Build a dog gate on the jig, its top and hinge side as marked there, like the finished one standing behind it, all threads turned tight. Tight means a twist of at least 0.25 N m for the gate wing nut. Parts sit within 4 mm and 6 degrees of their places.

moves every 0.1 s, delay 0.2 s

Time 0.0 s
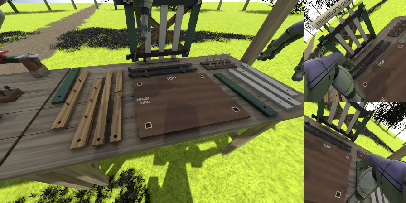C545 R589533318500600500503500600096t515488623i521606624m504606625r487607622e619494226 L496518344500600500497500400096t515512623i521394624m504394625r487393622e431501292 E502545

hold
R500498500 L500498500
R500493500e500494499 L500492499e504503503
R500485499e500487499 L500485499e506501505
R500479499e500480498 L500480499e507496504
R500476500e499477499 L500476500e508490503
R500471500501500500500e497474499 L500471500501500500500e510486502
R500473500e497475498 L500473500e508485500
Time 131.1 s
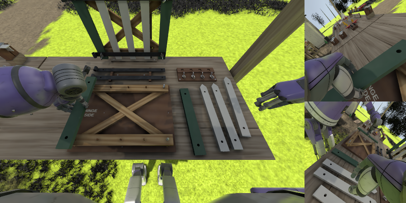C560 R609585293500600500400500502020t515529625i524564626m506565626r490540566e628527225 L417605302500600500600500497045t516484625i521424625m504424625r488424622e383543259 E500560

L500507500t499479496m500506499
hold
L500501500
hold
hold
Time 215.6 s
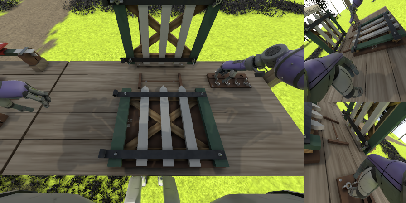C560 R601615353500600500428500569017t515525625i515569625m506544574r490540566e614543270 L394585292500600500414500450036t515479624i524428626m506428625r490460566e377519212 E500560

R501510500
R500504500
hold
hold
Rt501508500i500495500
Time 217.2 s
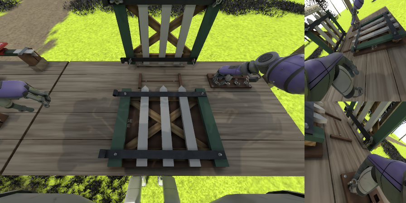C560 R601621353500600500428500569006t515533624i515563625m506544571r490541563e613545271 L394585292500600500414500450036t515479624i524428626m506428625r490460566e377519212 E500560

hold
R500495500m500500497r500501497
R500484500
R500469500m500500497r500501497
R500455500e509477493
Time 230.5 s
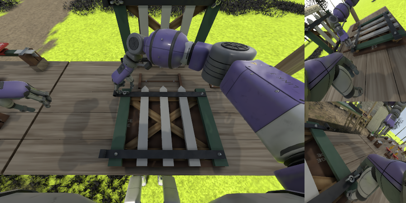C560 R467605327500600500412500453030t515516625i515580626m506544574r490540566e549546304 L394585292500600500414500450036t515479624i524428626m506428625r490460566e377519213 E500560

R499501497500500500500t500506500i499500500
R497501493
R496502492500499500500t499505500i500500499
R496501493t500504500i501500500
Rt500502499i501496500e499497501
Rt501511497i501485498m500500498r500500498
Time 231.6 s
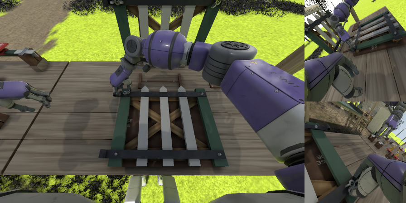C560 R466605324500600500412500452016t515526624i515571626m506544574r490540566e549546304 L394585292500600500414500450036t515479624i524428626m506428625r490460566e377519213 E500560

R500501500500514500500t500501500i500499500m499500500r500499500
R500500500500526500500t500498500
R501499500500533500500t499494501m500500501
R501500500500535500500e519482503
R500500500500535500500r500501500
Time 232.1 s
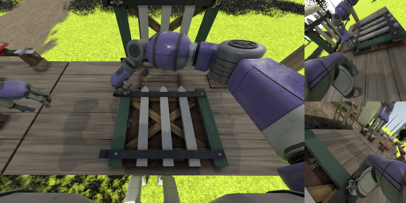C560 R466605324501600501402501481014t514526624i515567626m506544574r490540566e556544305 L394585292500600500414500450036t515479624i524428626m506428625r490460566e377519213 E500560

R500500499499535500500
R500500499499535500500t501500500
R500500499500534500500t502500500
R499499500500529501500
R499499501500524501500t503501500
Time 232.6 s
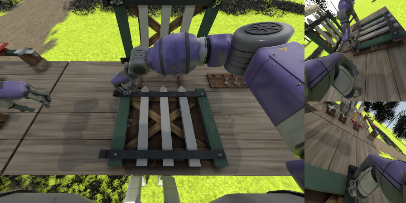C560 R466605324501600500409501542016t513525624i515568626m506544575r490540566e560538305 L394585292500600500414500450036t515479624i524428626m506428625r490460566e377519213 E500560

R499500501500520500500
R499500500500518500500i499500499
R499500499500517500500
R500500499500516500500t503502500
R500500500500516500500e490503500
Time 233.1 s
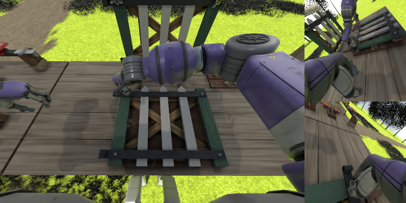C560 R466605324500600500430500572016t514525624i515568625m506544575r490540566e557543305 L394585292500600500414500450036t515479624i524428626m506428625r490460566e377519213 E500560

R499500500500516500500t502504499i501498500m500500499
R499500499500517499500t501508498i501494499m500500497r500500498
R499500499500517499500t501512497i501490498r500500497
R499500500500517500500m500500497r500500497
R500500500500516500500t502506499i500496499m500500497r500500497
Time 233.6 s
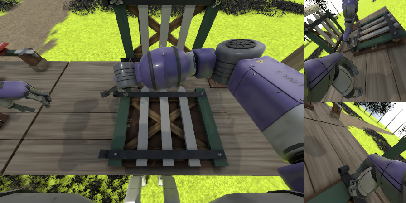C560 R466605324501600500455500589009t513529623i516564624m506544572r490541564e552546304 L394585292500600500414500450036t515479624i524428626m506428625r490460566e377519213 E500560

R500500501500516500500t502502500i500499500m500500497r500500497
R500500501500517499500t502500500i500501500m500500497r500500497e485502499
R500500500500517499500t502499500i499502501m500500497r500501498
R500500500500516500500t502499500i499503501m500500499
R500500500500516500500t502499501i499503501m500500501r500500501
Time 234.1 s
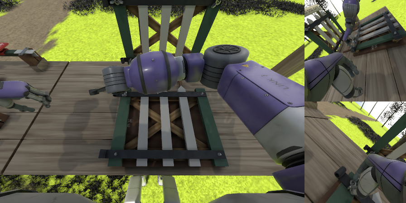C560 R466605324501600500483500599008t513529623i516562624m507544567r490541560e545548304 L394585292500600500414500450036t515479624i524428626m506428625r490460566e377519213 E500560

R500500500500516500500t502499501m500500503r500500502
R499500500500517500500t502499500i500503500m500500503r500499503
R499501500500517499500t502499500m500500503
R500501500500516499500r500500502
R500500500500516500500m500500502r500500502
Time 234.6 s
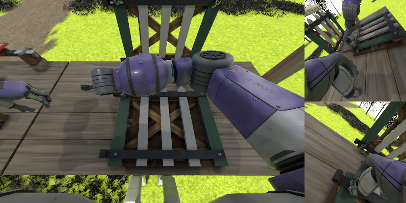C560 R466605324501600500513500599012t512528624i516566625m507544570r490540562e538551302 L394585292500600500414500450036t515479624i524428626m506428625r490460566e377519213 E500560

R499500500500516500500t503499501
R499500500500516500500
R499500499500510500500t503499500
hold
R500501500
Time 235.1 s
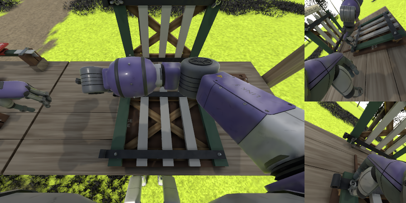C560 R466605324500600500538500592013t512528624i516567625m507544572r490540564e531554299 L394585292500600500414500450036t515479624i524428626m506428625r490460566e377519213 E500560

Rt503500500i500499500
Rt503504500i500495500m500500499r500500499
R500500500500497500500t503505499i500494499m500500497r500500497
R500500500500493500500i500496499
R500500501500489500500t502502500i500499500m500500497r500500497
R500500500500487500500t502500500i500501500r500501499
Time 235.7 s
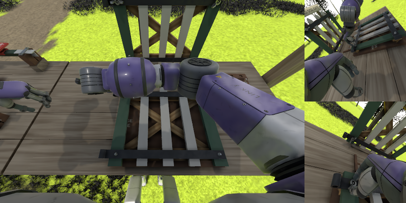C560 R466605324500600500534500594009t513529623i516564625m507544570r490541562e533554300 L394585292500600500414500450036t515479624i524428626m506428625r490460566e377519213 E500560

R500500500500485500500t501499500m499500500
R500499500500485500500t501502500m500500502r500500501
R500496500500488500500t500497501i499504501m500500502r500499505
R500492499500493500500m500500502
R501489500m500500502
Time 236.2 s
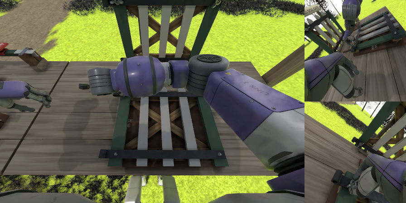C560 R466605324501600500510500600010t515529624i515566625m507544570r490541563e539552302 L394585292500600500414500450036t515479624i524428626m506428625r490460566e377519213 E500560

R501488500500498500500m500500502
R500493500499480501500m500500502e519488506
R500497500499459501500m500500502e536485507
R501499500500449500500m500500502
R501500500500445500500e542485503
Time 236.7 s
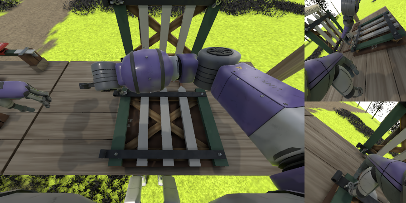C560 R466600324500600499480501598014t515526625i515568626m507543573r490540566e547547304 L394585292500600500414500450036t515479624i524428626m506428625r490460566e377519213 E500560

R501501499499445500500
R501500500499446501500e523476502
R500499501500452502500
R500499502500458502500
R500500502499461501500
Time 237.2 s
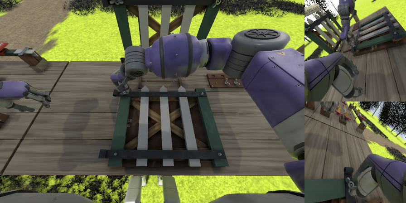C560 R466600323501600500408501540014t515526625i515568626m507543574r490540566e561537305 L394585292500600500414500450036t515479624i524428626m506428625r490460566e377519213 E500560

R499499502500462500500
R499500501500461500500e484522498
R499500499500458500500
R500501499500452500500
R500500500500447500500
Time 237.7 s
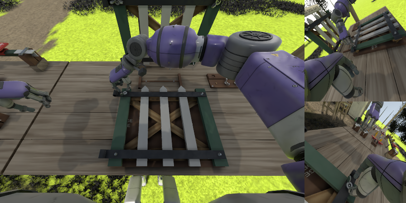C560 R466600324501600500405501470014t515526625i515568626m507543574r490540566e554543305 L394585292500600500414500450036t515479624i524428626m506428625r490460566e377519213 E500560

R500501500500445500500
R499500500500446500500
R500500500500453499500i501499500
R501500500501460499500
R501500499501473499500
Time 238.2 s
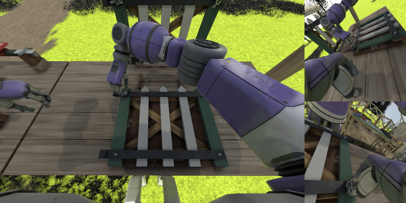C560 R466600323500600499466499406015t515526625i515569626m507543574r490540566e523543300 L394585292500600500414500450036t515479624i524428626m506428625r490460566e377519213 E500560

R501500499501489499500
hold
hold
hold
R500500500501497501500
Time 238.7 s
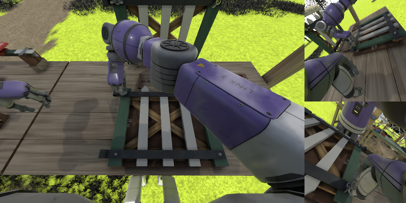C560 R466600323500600499489499401015t515526625i515568626m507543574r490540566e512540296 L394585292500600500414500450036t515479624i524428626m506428625r490460566e377519212 E500560

R501500501501493504500
R502500502501490507500
R502500501501487508500
R501500501500486508500
R501501501499487508500
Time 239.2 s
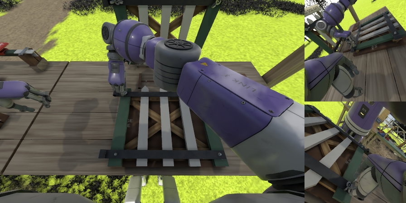C560 R466600324491600500504501400015t515526625i515568626m507543574r490540566e515541297 L394585292500600500414500450036t515479624i524428626m506428625r490460566e377519212 E500560

R501503500499490507500
R501507500500492505500
R501511501
R500513500
R499509500500506497500
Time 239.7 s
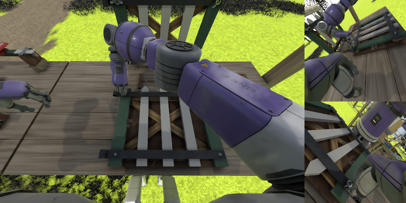C560 R466603324481598497520501402015t515526625i515568626m507543574r490540566e513542296 L394585292500600500414500450036t515479624i524428626m506428625r490460566e377519212 E500560

R499503500501512495500
R499500500501515494500
R500500500500516493500
R499500500500516493500e507498504
R498500500500516494500
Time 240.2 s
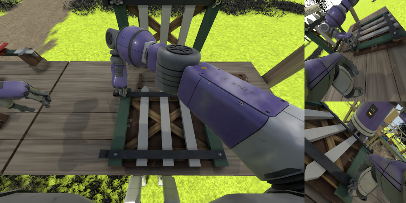C560 R466605324490599501501501400015t515526625i515568626m507543574r490540566e515544297 L394585292500600500414500450036t515479624i524428626m506428625r490460566e377519212 E500560

R499500500499515494500
R499500500499514494500
R499500500499509496500t501500500
hold
Ri499499500
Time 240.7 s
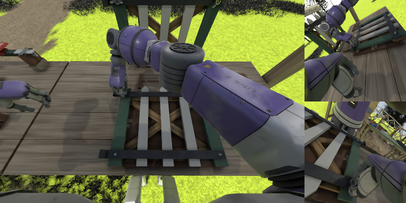C560 R466605324501600501476501403015t514526625i516568626m507543574r490540566e517543298 L394585292500600500414500450036t515479624i524428626m506428625r490460566e377519213 E500560

Ri499499499
R500500500500502500500
R500500500500514500500t502500499
R500500500500527500500
R501499501500533501500
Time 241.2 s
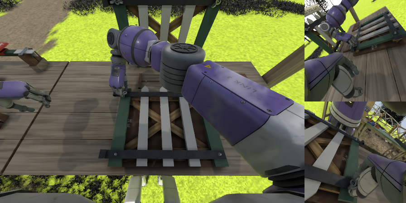C560 R466605324501600501468501405015t514525624i515567625m507543574r490540566e521544299 L394585292500600500414500450036t515479624i524428626m506428625r490460566e377519213 E500560

R501499501500535501500t502501500e550506509
R500499500500535501500
R500499500500535501500
R500500500499535501500
R500500500499534501500e532497501
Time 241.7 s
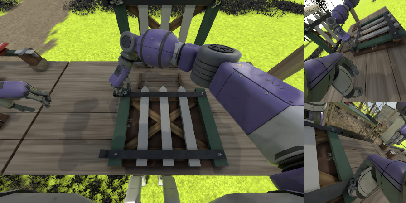C560 R466605324501600501419502441015t515525624i515568625m507543574r490540566e545548304 L394585292500600500414500450036t515479624i524428626m506428625r490460566e377519213 E500560

R500500500500529501500i499499501
R500499500500523500500
R499499500499519500500
R500500500499518501500t501502501
R500500500500517501500t500502501
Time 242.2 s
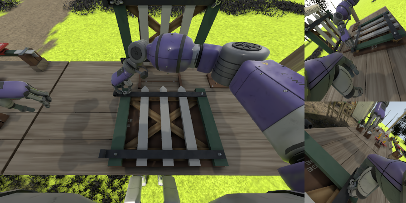C560 R466605324501600500401501486015t516525624i515567626m507543574r490540566e557546304 L394585292500600500414500450036t515479624i524428626m506428625r490460566e377519213 E500560

R500500501500516500500i500500499
R499500500500516500500i500500499e504491502
R500500501500517500500
R500500501500517500500t502503499
R500500500500517500500
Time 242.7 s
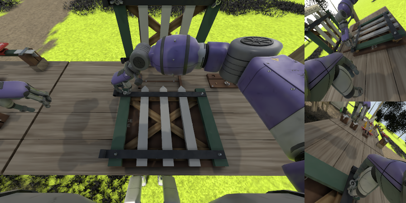C560 R466605324501600500401501515015t514525625i515567625m507543574r490540566e561542304 L394585292500600500414500450036t515479624i524428626m506428625r490460566e377519213 E500560

R500500500500517500500i500501500
R500500500499516500500
R500500500499517500500
R500500500500517500500i499500500
R500500500500516500500t503502499e497504499
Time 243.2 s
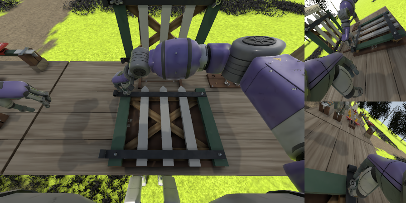C560 R466605324500600499412501547015t514526625i516568625m507543574r490540566e561544304 L394585292500600500414500450036t515479624i524428626m506428625r490460566e377519213 E500560

R500500501500517500500
R500500501500517500500
R500500500500517500500
R500500500500517500500t504503500
R500500500500517500500
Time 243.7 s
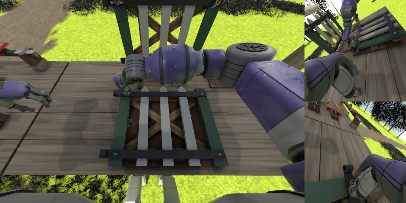C560 R466605324500600499429501571015t513525624i515568625m507543574r490540566e560547303 L394585292500600500414500450036t515479624i524428626m506428625r490460566e377519213 E500560

R500500500500517500500t505503500e490503501
R500500501500517500500
R500500501500517499500t506503500i498500500
R500500500500517499500t507504500
R500500500500517500500
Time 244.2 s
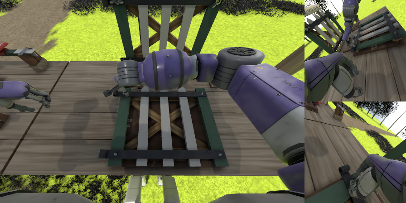C560 R466605324500600499451501587016t513525624i516568625m507543574r490540566e555549303 L394585292500600500414500450036t515479624i524428626m506428625r490460566e377519213 E500560

R501500500500517500500t508504500
R501500501500517500500t509504499
R501500501500517499500t510504499
R501500501500513499500
R501500500500509500500t511505499e492499500
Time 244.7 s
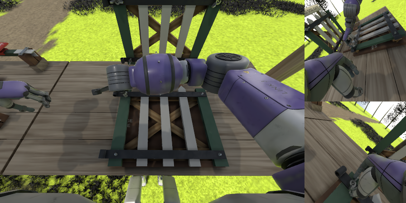C560 R466605324500600499480501598016t512525624i516568626m507543574r490540566e548553302 L394585292500600500414500450036t515479624i524428626m506428625r490460566e377519212 E500560

R501500500500508500500
R501500500500507500500t512505499i497500499
R500500500500507500500t513505499
R501500500500507500500
R501500500500507500500t514506499i497499500
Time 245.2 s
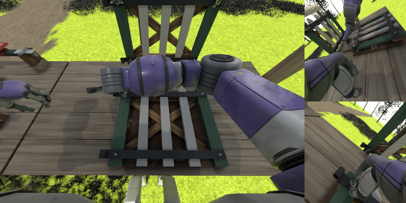C560 R466605324499600500489500599016t512525624i516568625m507543574r490540566e545553302 L394585292500600500414500450036t515479624i524428626m506428625r490460566e377519213 E500560

R501500500500507499500
R501500500500507499500t515506499
R501500500499508500500t516506499
R501500501499508500500
R500500500500499500500t517506499
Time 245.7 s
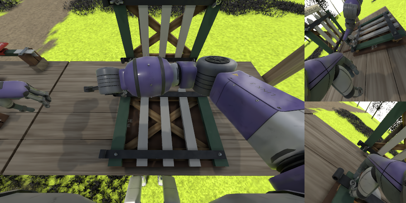C560 R466605324499600499499501600016t512525624i516568625m507543574r490540566e543554301 L394585292500600500414500450036t515479624i524428626m506428625r490460566e377519212 E500560

Ri496499500
Rt518507499
hold
hold
R501500500500497500500t518507498i497499499
R500500500500490500500t518506498i497500499
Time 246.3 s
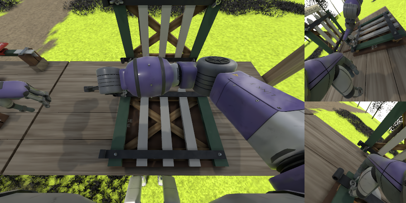C560 R466605324499600500496500600016t513525625i514568626m507543574r490540566e544554301 L394585292500600500414500450036t515479624i524428626m506428625r490460566e377519213 E500560

R500500500500483500500t518506498
R501497500500478500500t516505498i498501499e519490504
R506481501500482500500
R515465503500489500500t510503498
R536471507500493500500t504503498
